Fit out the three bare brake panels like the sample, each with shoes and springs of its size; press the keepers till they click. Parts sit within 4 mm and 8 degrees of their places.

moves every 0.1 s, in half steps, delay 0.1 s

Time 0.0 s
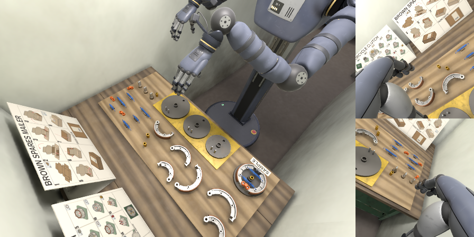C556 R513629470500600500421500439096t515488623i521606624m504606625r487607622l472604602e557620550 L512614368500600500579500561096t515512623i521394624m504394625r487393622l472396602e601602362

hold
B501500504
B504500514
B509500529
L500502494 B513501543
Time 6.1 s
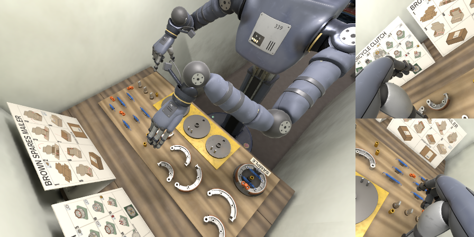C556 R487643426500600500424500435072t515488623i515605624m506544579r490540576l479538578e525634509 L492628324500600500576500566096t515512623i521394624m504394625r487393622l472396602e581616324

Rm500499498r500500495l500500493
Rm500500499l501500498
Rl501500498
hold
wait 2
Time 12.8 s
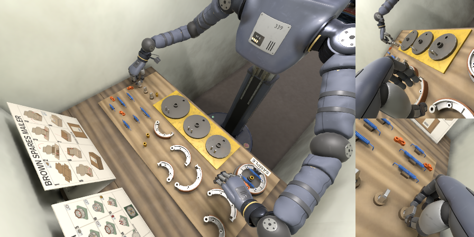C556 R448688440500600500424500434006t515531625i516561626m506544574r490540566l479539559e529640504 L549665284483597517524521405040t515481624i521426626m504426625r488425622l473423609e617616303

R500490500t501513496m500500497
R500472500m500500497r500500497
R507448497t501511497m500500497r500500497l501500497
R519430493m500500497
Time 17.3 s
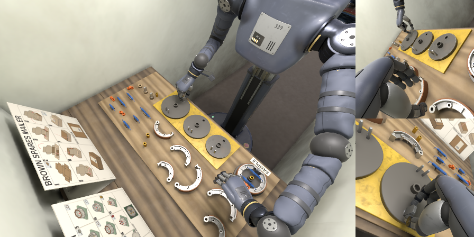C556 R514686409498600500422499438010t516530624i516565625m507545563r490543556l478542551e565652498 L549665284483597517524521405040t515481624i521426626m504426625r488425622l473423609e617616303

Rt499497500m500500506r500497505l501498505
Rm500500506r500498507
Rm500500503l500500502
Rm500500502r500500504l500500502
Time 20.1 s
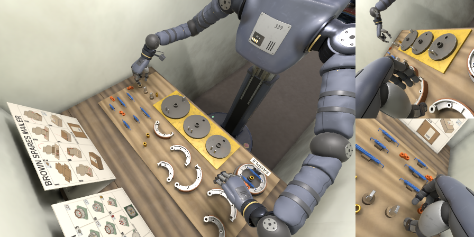C556 R455678432500600500425500434015t515526624i515569625m506543574r490540566l479539559e528639505 L549665284483597517524521405040t515481624i521426626m504426625r488425622l473423609e617616303

R513526484
R508526488
R506526493
R505524496
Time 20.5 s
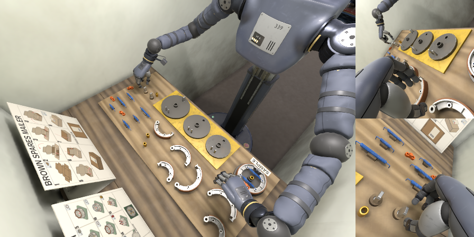C556 R457683429500600500425500434015t515526624i515569625m506543574r490540566l479539559e529641503 L549665284483597517524521405040t515481624i521426626m504426625r488425622l473423609e617616303

R504520499
R502516499
hold
hold
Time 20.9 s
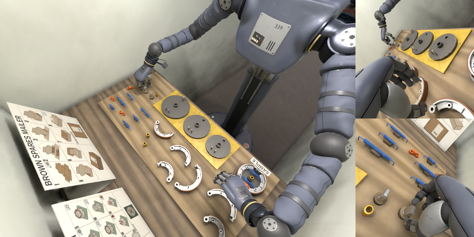C556 R458688429500600500425500434015t515526624i515569625m506543574r490540566l479539559e531642502 L549665284483597517524521405040t515481624i521426626m504426625r488425622l473423609e617616303

R500500500
hold
Rt500504500i500496500
Rt500505500i500495500
Rt500505500i500495500
Rt500505500i500495500
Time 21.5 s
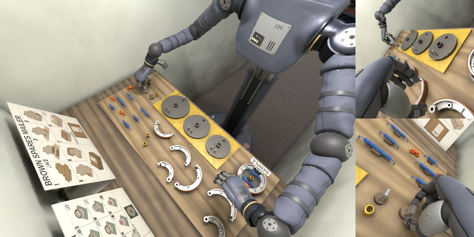C556 R458688429500600500425500434011t515528624i515566625m506543574r490540566l479539559e531643502 L549665284483597517524521405040t515481624i521426626m504426625r488425622l473423609e617616303

Rt500504500i501495500
Rt500504500i501494500
Rt500502499i500497499
Rt501506498i501494498m500500499r500500499l500500499
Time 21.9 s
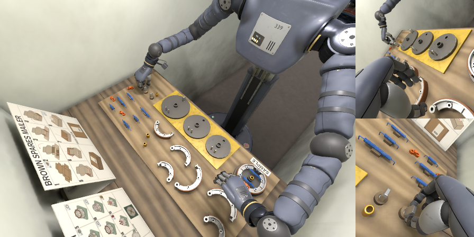C556 R458688429500600500425500434006t515532625i516562626m506543574r490540566l479539559e531643502 L549665284483597517524521405040t515481624i521426626m504426625r488425622l473423609e617616303

Rt501511496i501490496m501500497r500500497l500500497
Rt501512496i502489496
R500496500m500500497r500500497
R500480500t501511497i502489497m500500497r500500497l501501498
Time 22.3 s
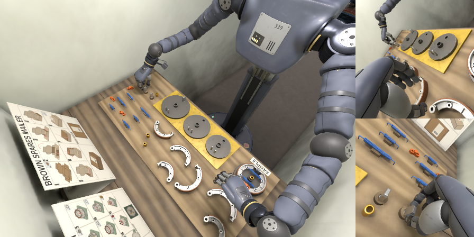C556 R458688429500600500425500434004t515533624i515561625m507543572r490540564l479539557e531643502 L549665284483597517524521405040t515481624i521426626m504426625r488425622l473423609e617616303

R502458499m500500497l501501498
R514438492m500500497r500500497l501501498
R528426483m500500497r500500497l500500498
R550434468e502508493
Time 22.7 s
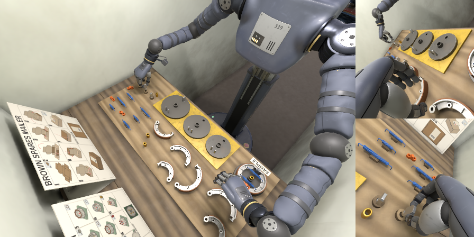C556 R459680428500600500425500434004t515533624i516561625m507544569r490540561l479540555e529641503 L549665284483597517524521405040t515481624i521426626m504426625r488425622l473423609e617616303

R570452455m500500497r500501497l500500498e512520482
R585474447e519524477
R588488446m500500497l500501498e522526474
R588498444m500501498r499501499e524530467
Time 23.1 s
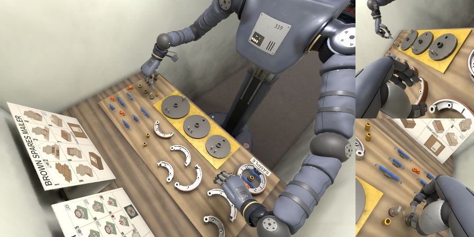C556 R472669419500600500425500434004t515533624i516561626m507544565r491541558l479540552e531644500 L549665284483597517524521405040t515481624i521426626m504426625r488425622l473423609e617616303

R588500444
R588500444
R590500445m500501499r500501499l500501499
R590500445
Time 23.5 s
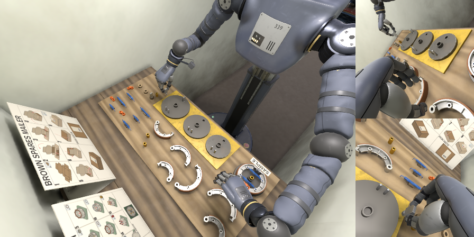C556 R491669407500600500425500434005t515533624i516561626m507545563r490542557l478541551e537650492 L549665284483597517524521405040t515481624i521426626m504426625r488425622l473423609e617616303

R588498444
R588500444
R588500446
R588500446
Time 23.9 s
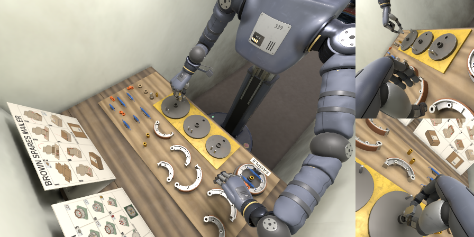C556 R510669394500600500425500434005t515533624i516561626m507545562r490542556l478542550e544657481 L549665284483597517524521405040t515481624i521426626m504426625r488425622l473423609e617616303

R588502444e538516444
R588512444e516510453
R583522448e515508462
R566538459e525506477
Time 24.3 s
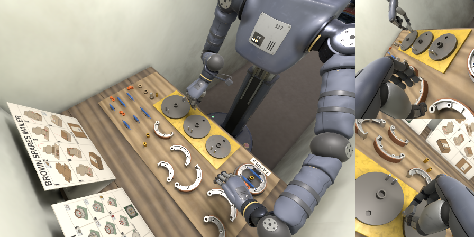C556 R529670382500600500425500434005t515533624i516561626m507545562r490542556l478542550e551660469 L549665284483597517524521405040t515481624i521426626m504426625r488425622l473423609e617616303

R548550470e528504495
R526550485e514500507
R511540496e493498514
R501522502e485498510
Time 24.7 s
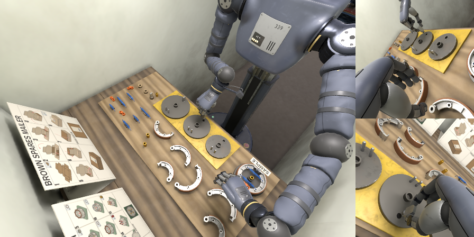C556 R540679375500600500425500434005t515533624i516561626m507545562r490542556l478542550e555661466 L549665284483597517524521405040t515481624i521426626m504426625r488425622l473423609e617616303

R498508501e491500506
Re498500501
R500498500500502500500
hold
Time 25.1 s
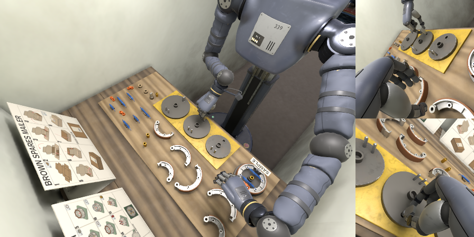C556 R540683375500600500425500434005t515533624i516561626m507545562r490542556l478542550e554661468 L549665284483597517524521405040t515481624i521426626m504426625r488425622l473423609e617616303

hold
Rt502511497r500501500
R501500502498502501500
R501500504496504501500
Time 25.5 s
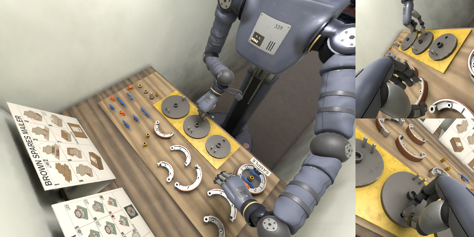C556 R540682375500600500424500435005t516533624i516561626m507545562r490543556l478542550e554661467 L549665284483597517524521405040t515481624i521426626m504426625r488425622l473423609e617616303

R501500504496504501500
R499502503
R499506503
R500510500
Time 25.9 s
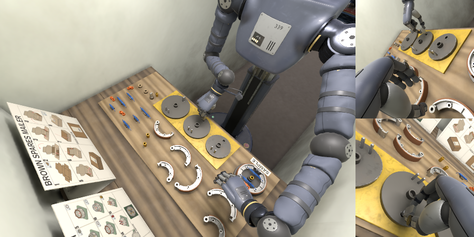C556 R540683375499600498423498437005t516533624i516561626m507545562r490543556l478542550e555661469 L549665284483597517524521405040t515481624i521426626m504426625r488425622l473423609e617616303

R500510500
R500510500
R500510500
R500510500
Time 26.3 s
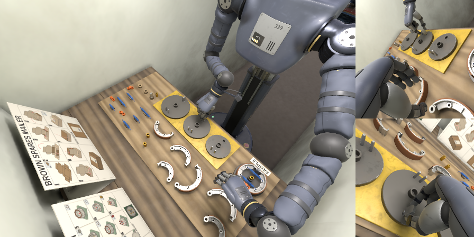C556 R540685375499600498423498437005t516533624i516561626m507545562r490543556l478542550e555661470 L549665284483597517524521405040t515481624i521426626m504426625r488425622l473423609e617616303

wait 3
Rt501505498i501494498
Rt500499500i500499500
Rt500498500i500502500
Rt500498500i500503500
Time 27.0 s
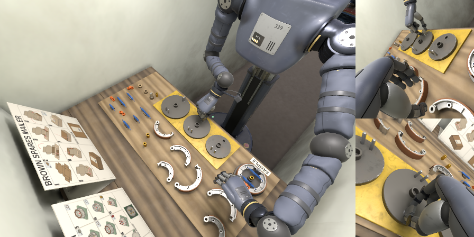C556 R540686375499600498423498437006t516532624i516561626m507545562r490543556l478542550e555661470 L549665284483597517524521405040t515481624i521426626m504426625r488425622l473423609e617616303

Rt500497500i500504500
Rt500495500i500505500m500500502r500499502l500499501
Ri499504500m500499506r500500504l501498505
Rt499497500r500499504l500498504
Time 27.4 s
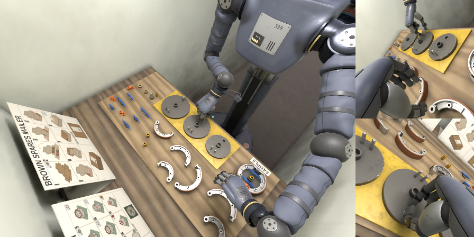C556 R540686375499600498423498437012t516528624i516566626m507545563r490543556l478542551e555661470 L549665284483597517524521405040t515481624i521426626m504426625r488425622l473423609e617616303

Rm500500506r500497504l501498504
Rm500500503r500497504l500499504
Rr500499504
Rm499500502r500500504l500501503
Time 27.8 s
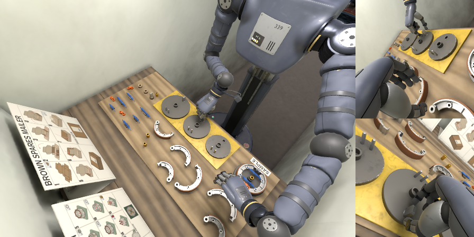C556 R540686375499600498423498437016t515526624i515568626m507545570r490540562l479539556e555661470 L549665284483597517524521405040t515481624i521426626m504426625r488425622l473423609e617616303

R501490502r500500502l501500502
R501470502m500500502r500500502
R488454507m500500502
R466450518
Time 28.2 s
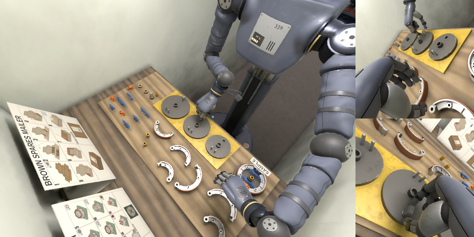C556 R540683376499600498423498437016t515526624i515568626m506544571r490540565l479539559e555661469 L549665284483597517524521405040t515481624i521426626m504426625r488425622l473423609e617616303

R440462534m500500502e456492519
R420480547502498499500
R407494554
R406500556
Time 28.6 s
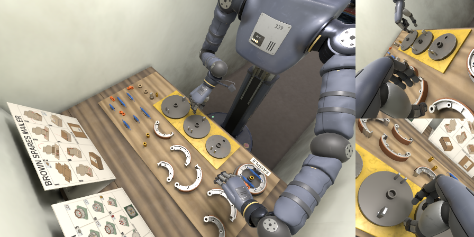C556 R529675382499600498423499436016t515526624i515568626m506544574r490540566l479539559e547659473 L549665284483597517524521405040t515481624i521426626m504426625r488425622l473423609e617616303

R408500556
R407498554
R407498554501498502500
R407500554503498501500e451454560
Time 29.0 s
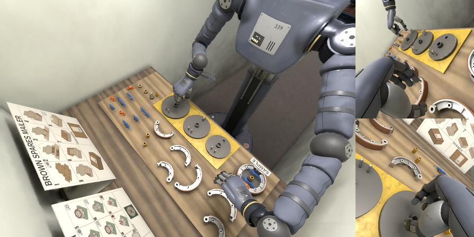C556 R509675395500600499423499436016t515526624i515568626m506544574r490540566l479539559e537653487 L549665284483597517524521405040t515481624i521426626m504426625r488425622l473423609e617616303

R405500555
R405500555
R408500556500500500500
R410498555
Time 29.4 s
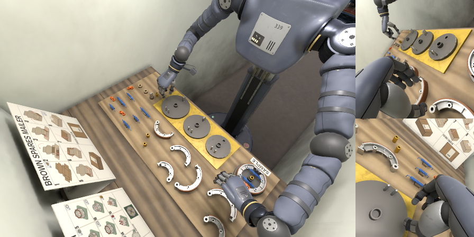C556 R489675407499600500424499435016t515526624i515568626m506544574r490540566l479539559e528643499 L549665284483597517524521405040t515481624i521426626m504426625r488425622l473423609e617616303

R413498552500498500500
R421500546
R439504535
R461512522
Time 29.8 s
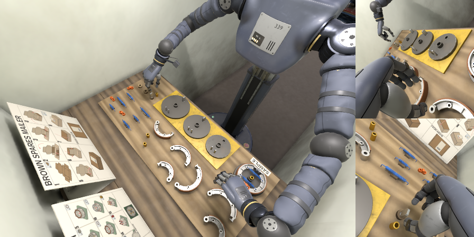C556 R470675418500600500425500434016t515526624i515568626m506544574r490540566l479539559e522633507 L549665284483597517524521405040t515481624i521426626m504426625r488425622l473423609e617616303

R483514511
R495508504
hold
hold
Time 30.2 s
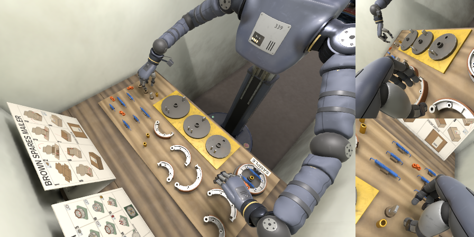C556 R465677421500600500425500434016t515526624i515568626m506544574r490540566l479539559e521631508 L549665284483597517524521405040t515481624i521426626m504426625r488425622l473423609e617616303

R505510490
R510522481
R512528482
R509526486 L500500500
